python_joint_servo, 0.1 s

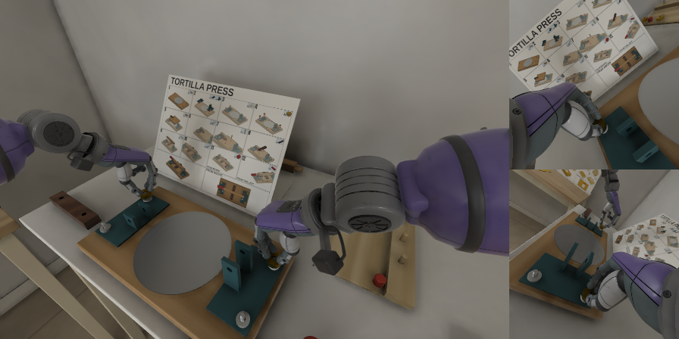R joints 130 29 -112 118 71 -38 34, 428 48 71, 0 0 -100, 42 91 0, 10, tips 15 34 124, 23 60 125, 6 58 124, -10 40 66. L joints 109 80 -87 96 92 -47 -8, 526 394 72, 1 0 -100, -93 37 0, 11, tips 15 -34 125, 23 -59 125, 6 -61 125, -10 -40 66. Torso joints 408. Base. Camera 178 21 444, 78 20 -59, 25 -97 0
right.servo_j([2.265, 0.514, -1.953, 2.057, 1.244, -0.663, 0.586])
right.gripper.move(0.010)
right.move_thumb(0.015, 0.034, 0.124)
right.move_index(0.023, 0.060, 0.125)
right.move_middle(0.006, 0.058, 0.124)
right.move_ring(-0.010, 0.040, 0.066)
left.servo_j([1.899, 1.403, -1.526, 1.673, 1.614, -0.814, -0.143])
left.gripper.move(0.011)
left.move_thumb(0.015, -0.034, 0.125)
left.move_index(0.023, -0.059, 0.125)
left.move_middle(0.006, -0.061, 0.125)
left.move_ring(-0.010, -0.040, 0.066)
torso.move(0.408)
base.move(0.000, 0.000, 0.000)

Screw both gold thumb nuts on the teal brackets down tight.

right.servo_j([2.096, 0.509, -1.802, 2.129, 0.943, -0.969, 1.012])
right.gripper.move(0.011)
right.move_index(0.024, 0.059, 0.125)
right.move_middle(0.006, 0.061, 0.126)
right.move_ring(-0.010, 0.040, 0.067)
left.servo_j([1.890, 1.343, -1.540, 1.506, 1.918, -0.895, -0.649])
left.move_index(0.023, -0.060, 0.125)
left.move_middle(0.006, -0.059, 0.125)
left.move_ring(-0.010, -0.040, 0.065)
torso.move(0.410)
